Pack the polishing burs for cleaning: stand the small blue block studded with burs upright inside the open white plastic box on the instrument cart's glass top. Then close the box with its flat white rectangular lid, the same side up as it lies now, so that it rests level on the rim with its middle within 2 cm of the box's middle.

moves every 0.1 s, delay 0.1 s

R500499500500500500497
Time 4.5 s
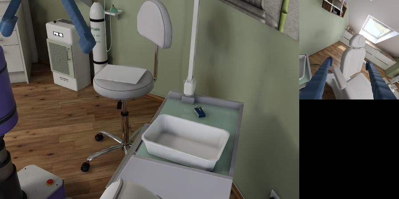C530 R436577448524550417420462454190e345438547

R503502503502501499500
R508506507505503498495
R515511512508506497500
R521515517510508495494
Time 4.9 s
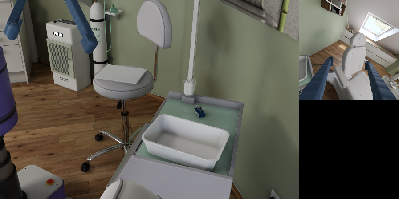C530 R438579450522554419417466455182e346439547

R524518520512509494500
R524519521514509494494
R526520521515509494500
R527520521515509493494
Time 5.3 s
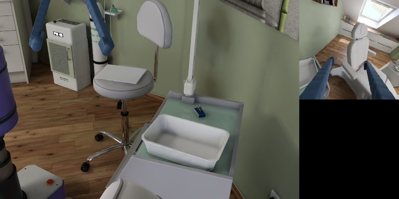C530 R449587459516566427409481464170e355441547

R527520522514508493500
R525519522514508493494
R526519522515509493500
R526519521515509493494
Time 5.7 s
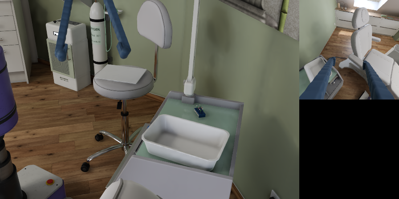C530 R461596469513579440403497476158e364443545

R526519521514509493500
R526520522514509493494
R526520522515508493500
R526520522515508492494
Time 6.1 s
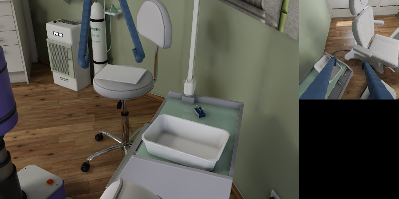C530 R473606479512589455401510492146e373447542

R525518522514509492500
R526519522514509493494
R526520522515509493500
R526520522515509492494
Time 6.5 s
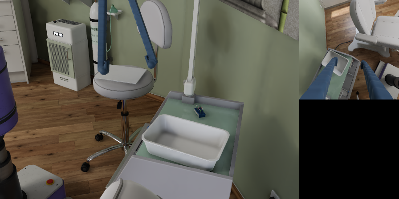C530 R485615489516595472402520510134e381450538

R526519522515509492500
R526519522515509493494
R526520522515509493500
R526519522515509492494
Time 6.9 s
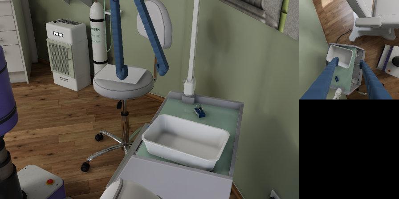C530 R497624499523597490408525529122e389455533

R525518522515509492500
R526519523515509492494
R526519522514509492500
R524518521514509493500
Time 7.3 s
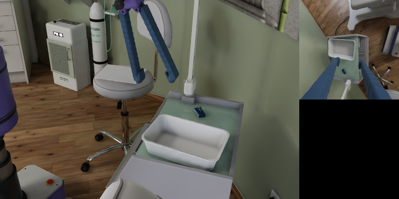C530 R509633509532595506416526548110e396460528

R523516520514509493494
R523515519513508493500
R522515519512507493494
R521515519512508493500
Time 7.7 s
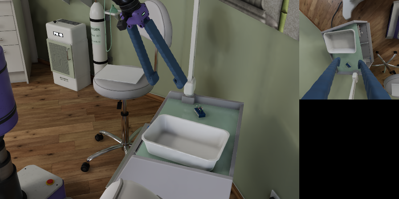C530 R519640518542589518426522563099e404467523

R520515518512508493500
R520515518512508494494
R522515519512508494500
R524516520513508493494
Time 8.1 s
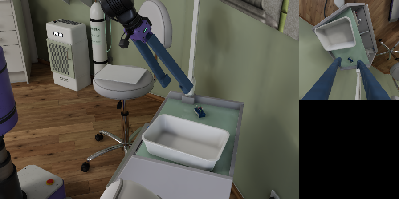C530 R529648526551582527436515576092e412474520

R525518521514509492500
R527521521513509492495
R529527522512508493500
R528533521510507494500
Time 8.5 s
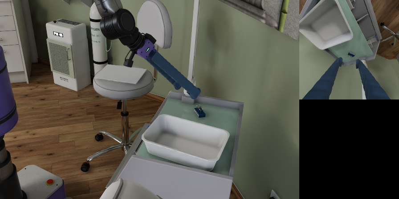C530 R541657535562571533448505585081e423486517

R525535517507505495500
R521532514
R515526511501501498500
R510520508
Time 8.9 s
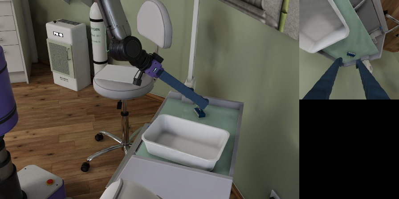C530 R552672541567565535453500589081e436503517

R506513505
R504508503
hold
hold
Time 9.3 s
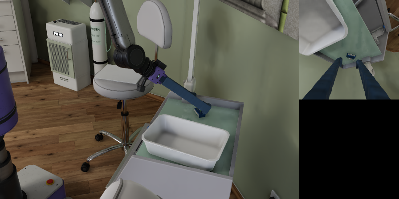C530 R555678543568564535454500589081e441510518

R499499500
hold
hold
R501501501500501500500
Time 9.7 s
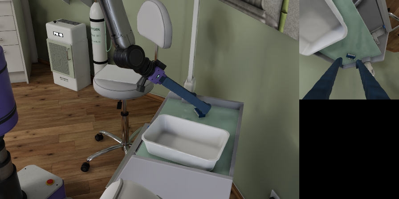C530 R555678544568564535454500589081e441510518

R501503501501502500500
R502503502500502500500
R502502502500502500500
R502503502500502500500
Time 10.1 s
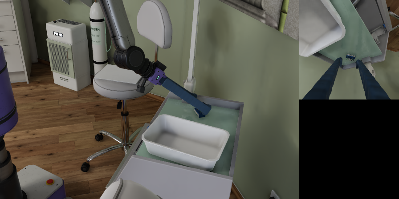C530 R555679544569564534456500590081e442511519

R502504502500502500500
R502503502500502500500
R501502502500502500500
R502503501500502500500
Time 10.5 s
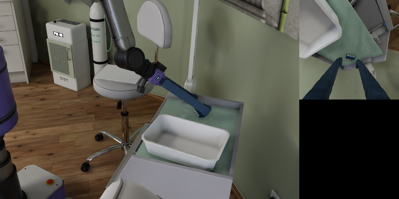C530 R556681545570564532459500591081e443513521

R502503501500502500500
R501503501
R500504501500501500500
R501504500
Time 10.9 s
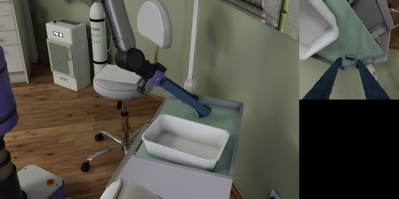C530 R557683546570564530461500592081e444514523

R501504501500501500500
R500504501
R500504500
R501503500
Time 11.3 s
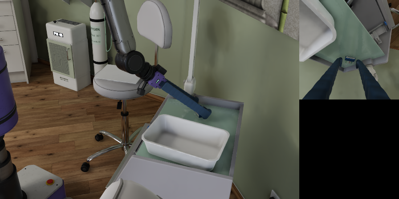C530 R557686546570565530462499592081e445516523

R500503500
R500504500
R500504500
R500504500
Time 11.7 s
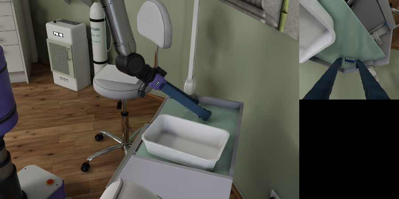C530 R557688546570565530462500592081e446518523

R500504500
R500499500
hold
hold
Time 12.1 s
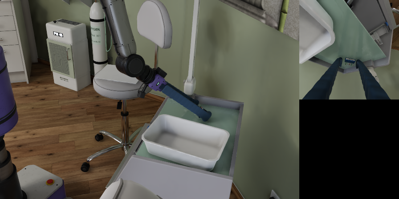C530 R558689546571565529462500592081e446519523

hold
hold
hold
R499499499500500500468
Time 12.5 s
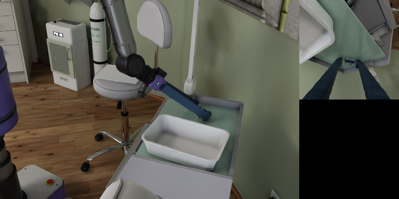C530 R558689546571565529462500592081e446519523

hold
hold
hold
R500498500
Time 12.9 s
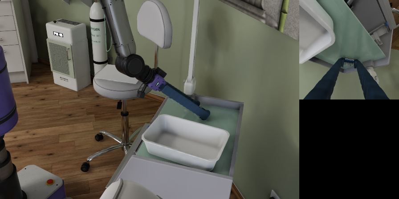C530 R557688546571564529462500592058e446519523

R498490499
R494478498500500499500
R488466495
R484459492
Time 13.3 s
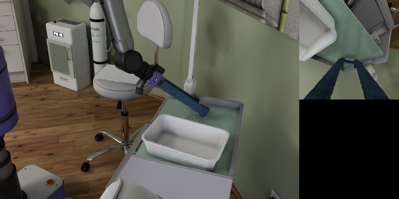C530 R555682545571564529462500593058e444515523

R480456489
R477458484500498501500
R481470473501493501500
R487484462501489501500
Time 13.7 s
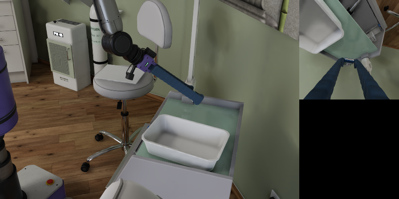C530 R547664540571564530461501592058e434498521

R491495456501487500500
R492499456501487500500
R494501455500487500500
R493503453500487500500
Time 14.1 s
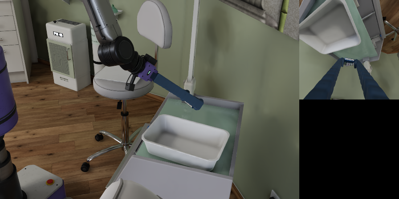C530 R543662521564564543444500583058e428500501

R493502452500486499500
R493501454500487499500
R494502458500489499500
R495502467499491499500
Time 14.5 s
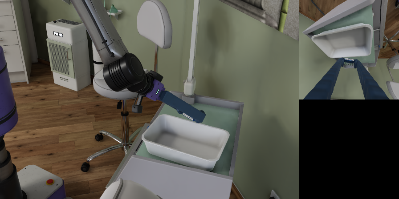C530 R540664500553564556428499569058e426512482

R496501476499493499500
R498500484499496499500
R499499490500498500500
R499499495
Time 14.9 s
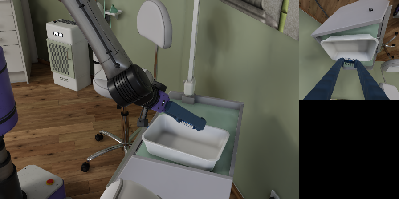C530 R538664490547564560421500562058e425522474

hold
hold
hold
hold
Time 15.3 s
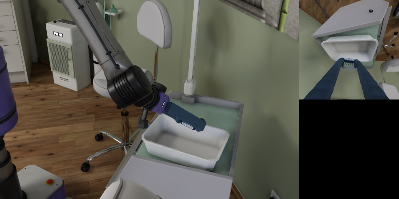C530 R538665489547564561421500562058e425523473

hold
R500498500
hold
hold
R500500500
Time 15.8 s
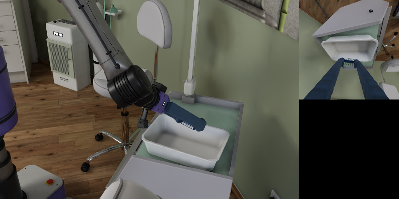C530 R538664489547564561421500562058e425523473

R500509501
R500519501
R501527501500500499500
R500531501
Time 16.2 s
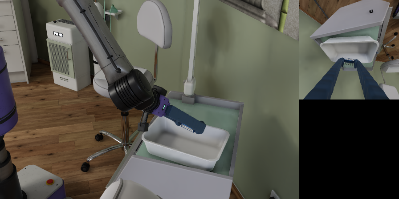C530 R538669489547564561421500561058e426526472

R501533501
R501530501499500500500
R500522501
R500514501
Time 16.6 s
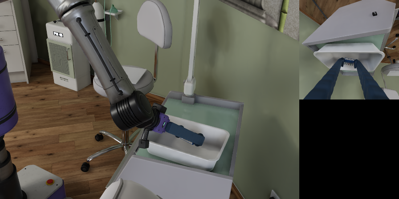C530 R539683490547564561420500561058e430537470

R500506500
R500501500500500500518
hold
hold
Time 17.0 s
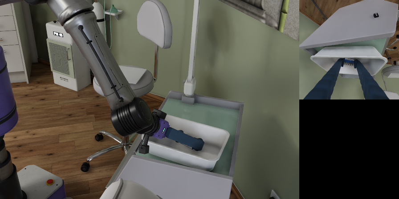C530 R539687490547564561421500561061e430540470

hold
hold
hold
R499488500
R499475499
